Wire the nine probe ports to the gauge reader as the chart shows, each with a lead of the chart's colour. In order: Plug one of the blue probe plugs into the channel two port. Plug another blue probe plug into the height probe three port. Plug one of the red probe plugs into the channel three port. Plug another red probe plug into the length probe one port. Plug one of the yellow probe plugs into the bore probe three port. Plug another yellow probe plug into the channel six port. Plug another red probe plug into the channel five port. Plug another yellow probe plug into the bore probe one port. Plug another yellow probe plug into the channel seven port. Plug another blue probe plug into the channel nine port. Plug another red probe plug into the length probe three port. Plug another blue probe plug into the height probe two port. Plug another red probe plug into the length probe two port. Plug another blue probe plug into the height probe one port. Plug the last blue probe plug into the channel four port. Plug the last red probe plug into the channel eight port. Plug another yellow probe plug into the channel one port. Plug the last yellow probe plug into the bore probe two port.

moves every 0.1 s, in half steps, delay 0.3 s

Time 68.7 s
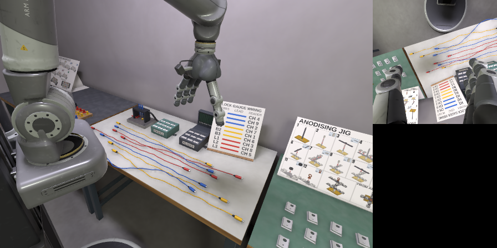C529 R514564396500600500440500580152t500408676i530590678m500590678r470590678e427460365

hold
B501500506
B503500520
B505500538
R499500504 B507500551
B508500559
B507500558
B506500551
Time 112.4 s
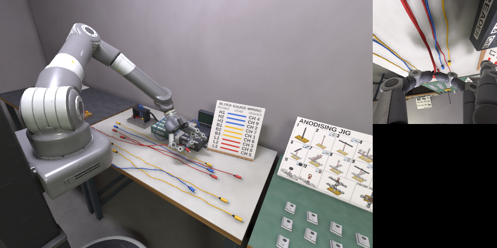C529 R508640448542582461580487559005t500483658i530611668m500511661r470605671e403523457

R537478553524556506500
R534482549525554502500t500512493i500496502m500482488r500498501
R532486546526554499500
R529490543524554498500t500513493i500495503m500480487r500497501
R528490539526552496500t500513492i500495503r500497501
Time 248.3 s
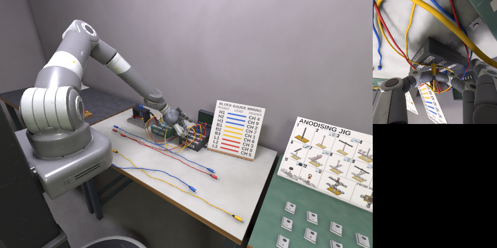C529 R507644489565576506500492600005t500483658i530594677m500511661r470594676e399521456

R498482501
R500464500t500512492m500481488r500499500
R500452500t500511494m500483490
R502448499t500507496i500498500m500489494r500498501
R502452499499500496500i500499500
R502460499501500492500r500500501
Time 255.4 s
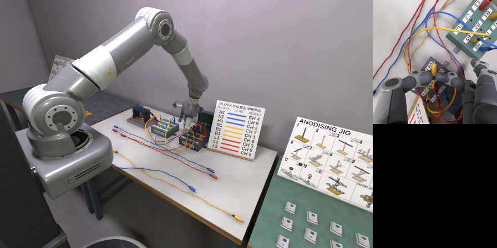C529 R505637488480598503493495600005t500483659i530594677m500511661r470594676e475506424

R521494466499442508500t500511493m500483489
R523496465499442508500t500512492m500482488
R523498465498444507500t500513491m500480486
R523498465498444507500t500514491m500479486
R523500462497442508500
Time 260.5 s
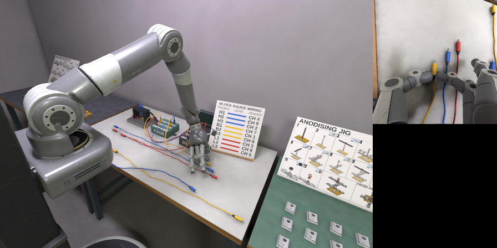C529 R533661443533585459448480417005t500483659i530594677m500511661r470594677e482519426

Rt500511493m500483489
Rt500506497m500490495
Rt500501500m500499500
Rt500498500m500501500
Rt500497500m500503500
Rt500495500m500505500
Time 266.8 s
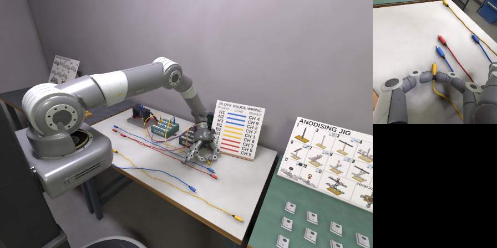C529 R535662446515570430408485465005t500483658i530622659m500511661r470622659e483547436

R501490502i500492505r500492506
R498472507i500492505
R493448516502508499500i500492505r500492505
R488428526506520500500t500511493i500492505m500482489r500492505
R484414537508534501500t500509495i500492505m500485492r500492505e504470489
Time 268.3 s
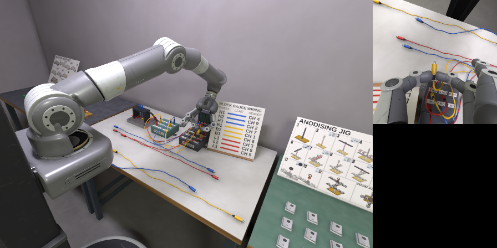C529 R521626469468587464413488547005t500483659i530595676m500511661r470595676e487525424

R474484531523554478500
R472488529523550472500
R474494525522548468500
R474496525521546466500
R477500522517544464500
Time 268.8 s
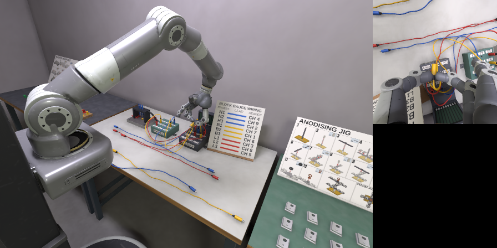C529 R515621479478597497443489581005t500483659i530595676m500511661r470595676e482502411

R479504518513538463500
R482504516510530465500
R485504513510526468500e426474537
R488506510507524468500e427484541
R489508509504520471500e424494549
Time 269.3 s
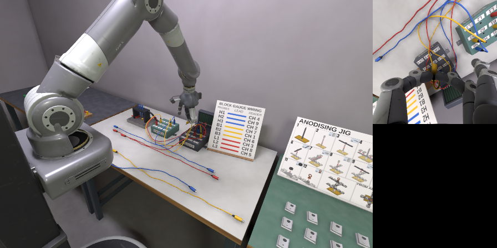C529 R509622485513598513474490596005t500483659i530595676m500511661r470595676e463486414

R489510509502518472500e419504556
R491512508501518470500e414512560
R492514507501518470500e410522564
R492514507501516470500e407530564
R495518504500512476500e425534554
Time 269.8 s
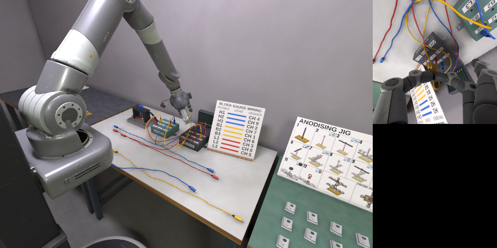C529 R508623487538592512490491599005t500483659i530595676m500511661r470595676e448484424

R500520503500506484500
R503516500498502491500
R500508500t500514492i500499500m500479486
Rt500510494i500498501m500484490r500498501
Rt500507496m500488493
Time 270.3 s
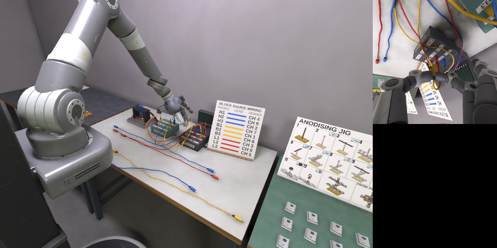C529 R507628488556582508500491600005t500483659i530595676m500511661r470595676e429491438

Rr500499500
Ri500500499
Ri500501499r500501499
hold
R500502500
R500516503496500498500
R499532508490502498500
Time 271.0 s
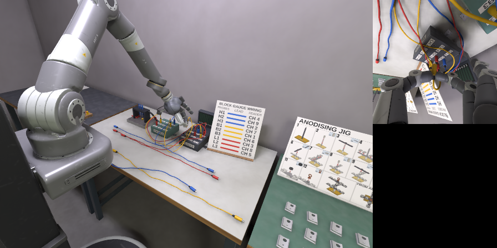C529 R507628488557582507499492600005t500483659i530593676m500511661r470593676e427493439

R498544510
R501548504497500500500
R502542499r500501500
R500532500
R500522500
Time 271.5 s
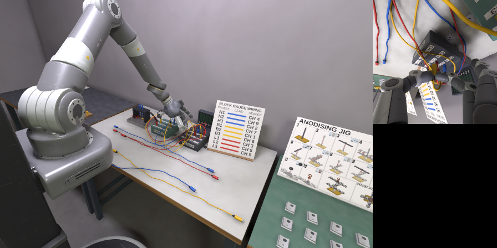C529 R507637489558581503500497600005t500483659i530594676m500511661r470594676e428501445

R499514498
R499508498
R499506498
R500504500
R498504501
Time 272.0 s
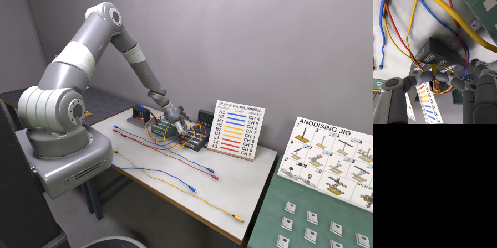C529 R507643489558581503500496600005t500483659i530594676m500511661r470595676e427505448

R497504500t500509495i500501500m500486492
R497506500t500510494m500484490
Rt500511494m500482489
Rt500512492m500480487
Rt500514492m500479486
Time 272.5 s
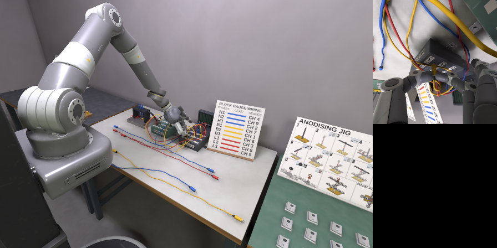C529 R506644489558581503500496600005t500483659i530595676m500511661r470595676e426506449

Rt500514491m500478485
hold
R500504500500500503500
R498502501501500507500
R498504501501500510500
R500502500499500511500
R498502501500500513500
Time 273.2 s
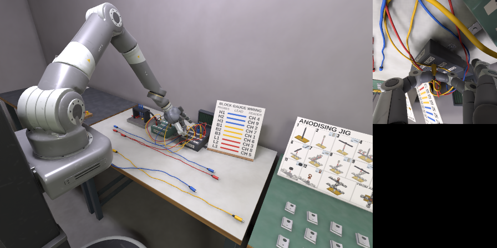C529 R506644489556583503500496600005t500483659i530595676m500511661r470595676e429505448

R500502500500500513500t500514492i500499500m500479486r500499500
R500502500499498514500
R498502501500498516500m500478485
R500502500502500517500t500514491
R500502500501500520500i500501500
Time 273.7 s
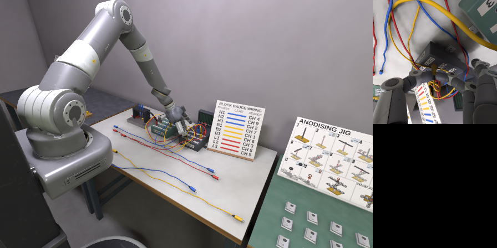C529 R506644489547588503500497600005t500483659i530594676m500511661r470594676e440501443

R500502500501500523500
R500502500501498526500
R500502500501498528500
R502502499500498531500
R503502500500500531500
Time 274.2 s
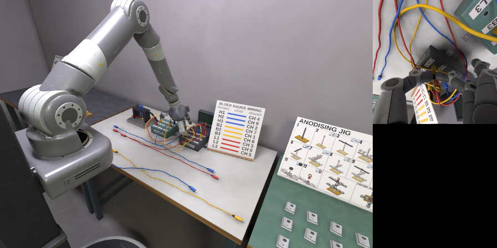C529 R505644489532595503500496600005t500483659i530595676m500511661r470594676e454500436

R503502500500500531500
R503502500502498533500
R503502500502498533500
R503502500499498533500
R502502499500500531500
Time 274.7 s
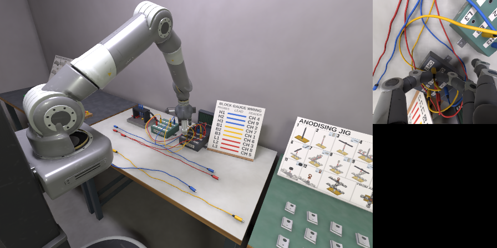C529 R505644489505600504500496600005t500483659i530595676m500511661r470594676e474504423

R500504500501500523500
R500506500
hold
R497506500
hold
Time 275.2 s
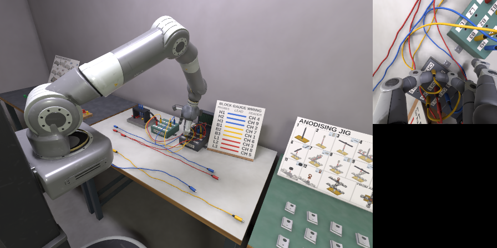C529 R505644489481598504500496600005t500483659i530595676m500511661r470594676e488514416

hold
R499506498
R500508497t500518488m500471478r500501500
R500512497t500519487m500470477
R499518496t500520487m500469477
R497524497
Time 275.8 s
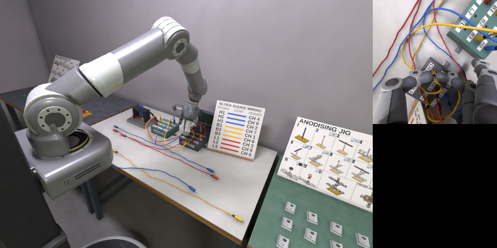C529 R505644489481598504500496600005t500483659i530595676m500511661r470594676e488514416

R499526498
hold
hold
R499514496
R499508496
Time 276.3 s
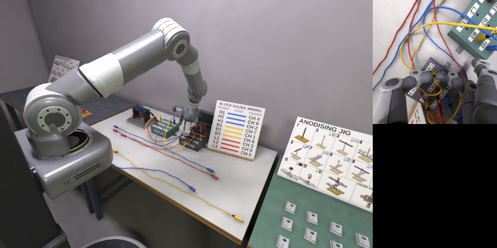C529 R505645489481598504500496600005t500483658i530595676m500512661r470595676e488515416

R497502497
R497496497
hold
hold
Rt500520486
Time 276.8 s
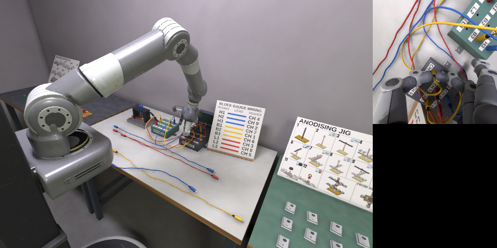C529 R505645489481598504500496600005t500484659i530595676m500511661r470595676e488515416

R499500498t500514490i500508496m500477483r500508496
Rt500502496i500519490m500495494r500520489
Rt500494499i500522486m500508498r500522487
Rt500492499i500520486m500511499r500519487
R502494499t500492500i500511491m500511500r500513490
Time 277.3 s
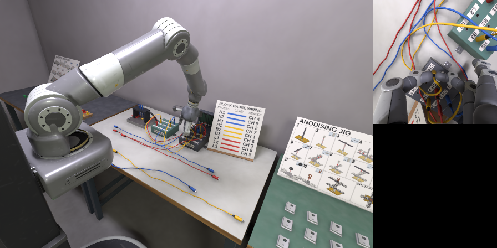C529 R505645489481598504500496600005t500484659i530604672m500511661r470604672e488515416

R502476499t500496500i500509492m500505501
R502454499500498500500t500499500
R502440496501486502500i500503497
R505438488500470503500i500505496
R516452473498452504500
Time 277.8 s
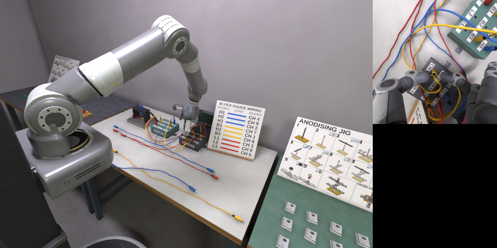C529 R505640489481598504499496600023t500476657i530621660m500522660r470624658e487511414

R522470461498436507500i500503497
R525484449497428508500
R525490447495426507500
R526494444494428505500
R527496443494428505500
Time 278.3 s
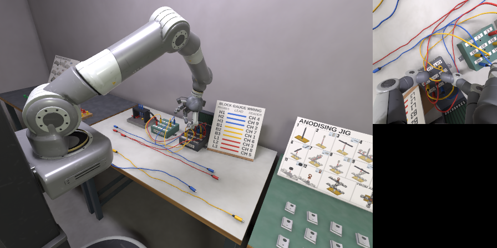C529 R508629481477597495459495591022t500476658i530625657m500522660r470624658e487508410

R529498441493426504500e506504495
R527502440491428502500
R527504440491428502500
R527504440491426502500
R527508440492426499500
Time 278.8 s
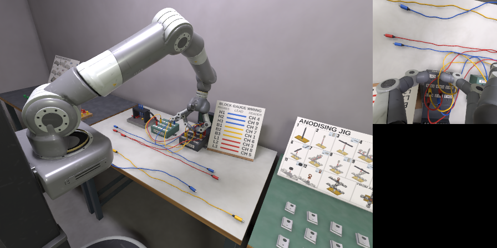C529 R516627465483596476410495543022t500476658i530625657m500522660r470624658e490509407

R527512440490428498500
R526514441492428497500
R524518442493430498500e496474474
R521522445493432498500e498478473
R521528451493434495500e496480477
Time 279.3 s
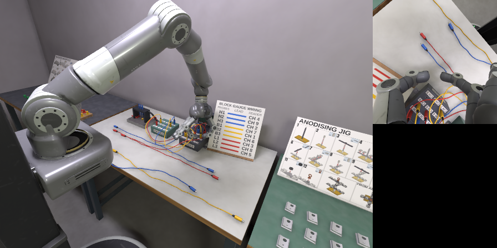C529 R525630447507593464405495468022t500476658i530625657m500522660r470624658e487502403

R516536463496444495500
R508542475497458497500
R505544485499476498500
R500538494
R499522498
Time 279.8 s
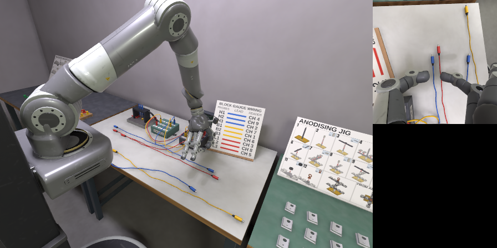C529 R530638435529591470437494422022t500476658i530625657m500522660r470624658e488499397

hold
hold
hold
hold
hold
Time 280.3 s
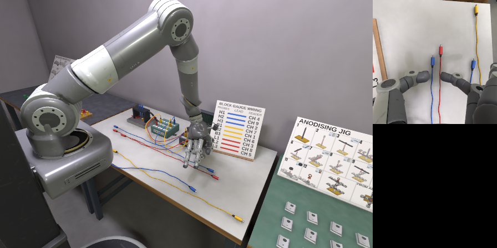C529 R530644434530591471440494420022t500476658i530625657m500522660r470624658e489501399

hold
R507514496492500494500
R512530492485498486500
R513540494480496483500
R512538492476496481500
R511538491477498480500
R509538492477496480500e489560564
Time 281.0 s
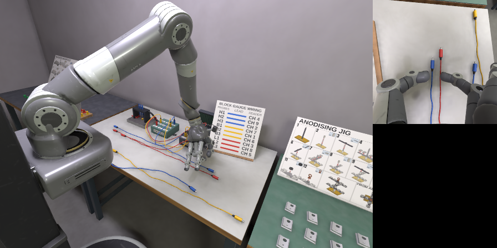C529 R532648433536586465440492420022t500476658i530625657m500522660r470624658e489505404

R507538496480496483500
R506536498485496486500
R502530499491498492500
R499524498
hold
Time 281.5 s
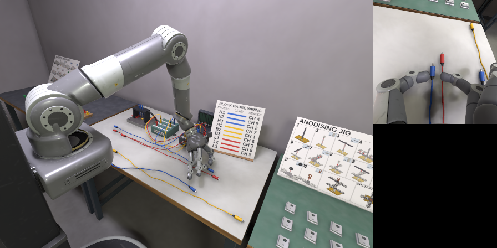C529 R535659431551570450441486420022t500476658i530625657m500522660r470624658e486522424

R500504500
hold
hold
hold
Rt500503500m500497500
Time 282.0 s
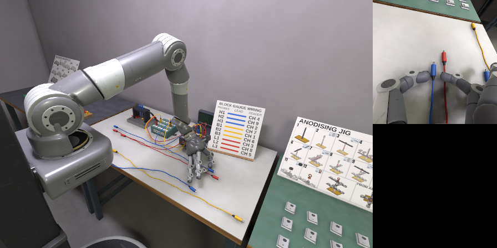C529 R535662430552568449441485421022t500477658i530625657m500522660r470624658e486526426

Rt500504500m500495500
Rt500504500m500495500
Rt500504500m500495500
Rm500495500
Rt500503500m500495500
Rt500503500m500495500
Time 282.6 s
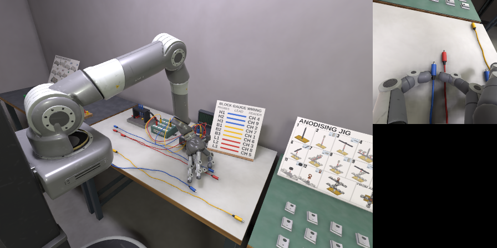C529 R535662431552568449441485421014t500480657i530625657m500517660r470624658e486526426

Rt500504500m500495500
Rt500499500m500499500
Rt500503497i500497503m500493495r500499500
Rt500508494i500493506m500486490r500496503
Rt500513492i500493506m500480487r500493506
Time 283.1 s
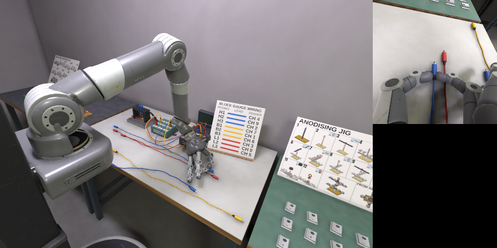C529 R535662431552568449441485421005t500483658i530625657m500512661r470624658e486526426

Ri500492506m500481488r500493505
Rt500514492i500492506m500480487r500493505
R500498500502500499500i500492506r500493505
R497484503502502499500i500492505r500492506
R492466509503506500500i500492505r500492505
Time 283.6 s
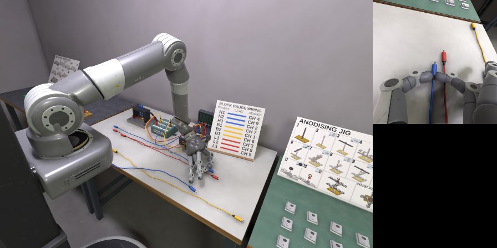C529 R535662430552568448441485421005t500483658i530616664m500511660r470616664e486526426

R489448518504522502500t500513492i500492505m500481488r500494504
R487436525505538503500t500509495i500492505m500486493r500496503
R487438534508550506500i500492504r500494503e508490485
R488444539509558508500t500510494i500496502m500484491r500497501
R490454538509560508500t500512493i500497501m500482489r500499500
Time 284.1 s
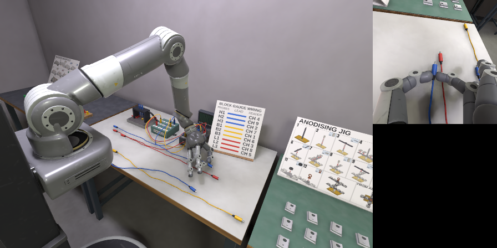C529 R532651434542571443430486430005t500483658i530603673m500511660r470607671e484519424

R491460539511560507500t500513492i500497501m500481488r500497502
R493464538514560504500t500514491m500480486r500495503
R497468537515560503500i500498501r500496502
R496472535517560501500m500480487r500499500
R496474535518558500500r500499500e526508469
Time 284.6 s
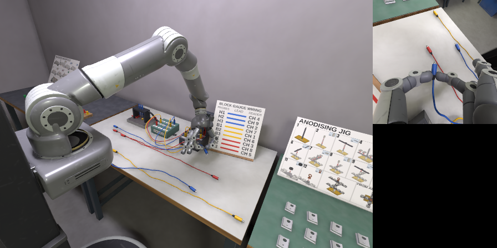C529 R529640444508578438405487471005t500483659i530596676m500511661r470602674e487521422

R496476532520558499500
R498478531520558496500r500497501
R496480532520556493500
R496480532522556489500
R493482529522556486500
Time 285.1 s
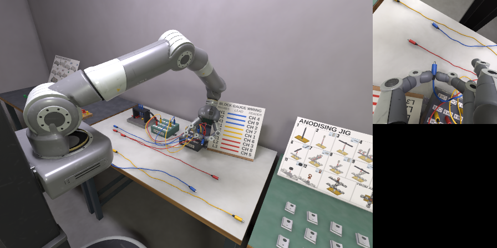C529 R527632455476588459405487529005t500483658i530595676m500511661r470597675e493522414

R495484528524556485500
R495486528523554480500
R494488526520552477500
R491488526520552475500
R492490525519550470500
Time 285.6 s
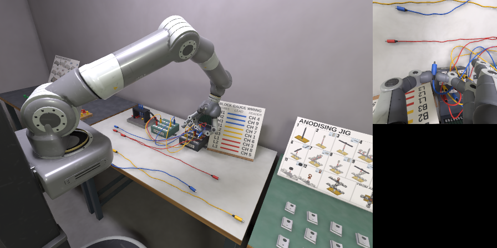C529 R526628463474596488427489568005t500483658i530595676m500511661r470596676e494513403

R493492522518546469500
R493496522515544466500
R493498519511538467500
R492498515507530471500
R495498512505526472500e432472553
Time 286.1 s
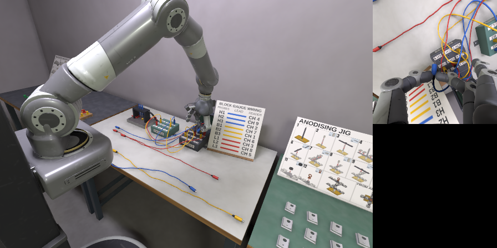C529 R525626471501599511463490593005t500483658i530595676m500511661r470596676e486496397

R496500511505526472500e433480554
R495502510502524472500e431488561
R495502510501522473500e430496565
R495504510499522472500e428504567
R497504508498522470500e426514571
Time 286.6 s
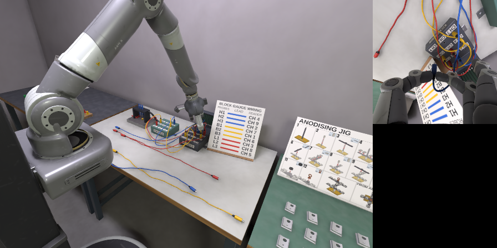C529 R524625475534593512491490599005t500483658i530595676m500511661r470596676e464486413

R497508505498518473500m500478486r500499500
R498514504497510481500
R498514501498504489500e464518538
R502510499t500514492i500499500m500480487e480512523
Rt500510494i500498501m500485491r500498501e492504509
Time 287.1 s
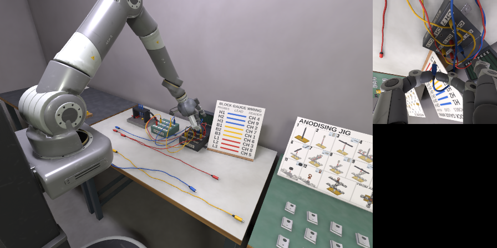C529 R523627477554584504506491599005t500483659i530595676m500511661r470595676e450488427

Rt500508496m500489494
Ri500499500r500499501
hold
Ri500501499r500501500
hold
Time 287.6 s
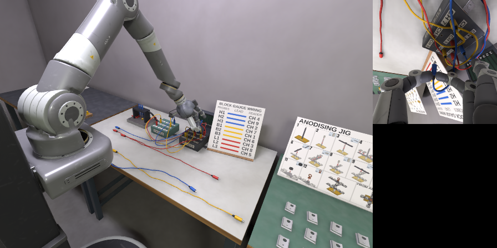C529 R524628477557582503507491599005t500483659i530593677m500511661r470593677e445491432

hold
R498518501500502500500t500509495i500501500m500487492
R497538503t500510494m500485491
R497548503
R498548501501500502500
R500540500
R502530499
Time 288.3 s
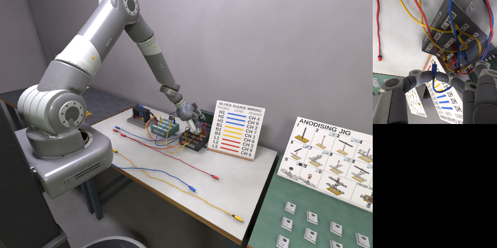C529 R523634477557582503507492599005t500483659i530595676m500511661r470594677e446494435

R500520500
R499512498
R500506500
R500506500
R498506501
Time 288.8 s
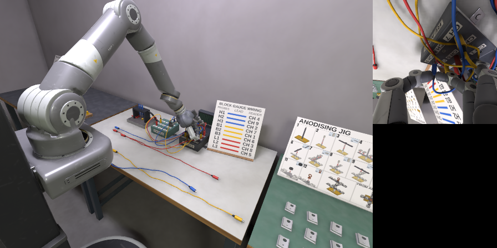C529 R523643477556583503507491599005t500483659i530595676m500511661r470594677e445501441

R497506500
Rt500512493m500482489
R497506500t500513492m500480487
Rt500515491m500477485
Rt500517489m500475483
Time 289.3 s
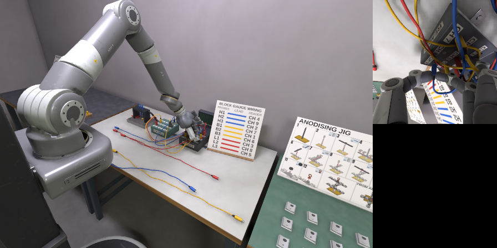C529 R523644477556583503507491599005t500483659i530595676m500511661r470594677e445502442

Rt500518488m500473481
Rt500519487m500472479
Rt500518488m500472480
R498502501498500504500t500518489m500474482
R498502501499498508500t500517489m500475483
R498502501501498510500
R498502501501500510500t500516490m500476484
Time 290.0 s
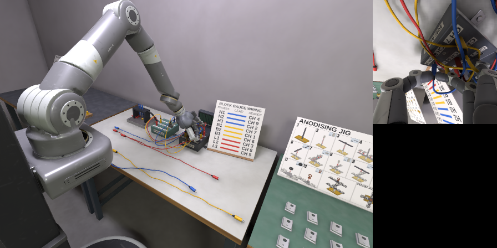C529 R523644477556583503508491599005t500483659i530595676m500511661r470594677e444502442

R498502501499500511500
R498502501500498513500
R498502501500498516500m500477485
R498502504502498517500t500515490
R498502504502498517500
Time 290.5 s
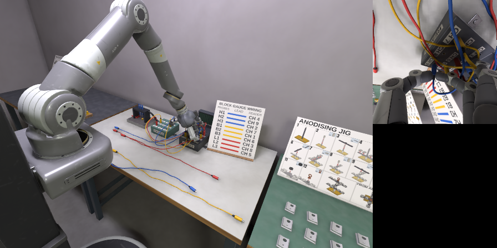C529 R523644477548587504508492599005t500483659i530595676m500511661r470594677e453500436

R498500504501498520500
R500500503500498524500
R501500502501498526500
R501500502501498528500
R501500502501498528500
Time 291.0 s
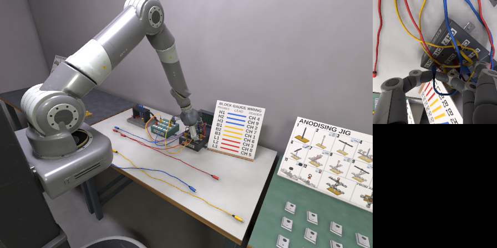C529 R522644478531595505507493599005t500483659i530595676m500511661r470594677e471499423

R501500502502498530500
R503500500502498530500
R503500500500500531500
R503500500499500530500
R503500500501498528500
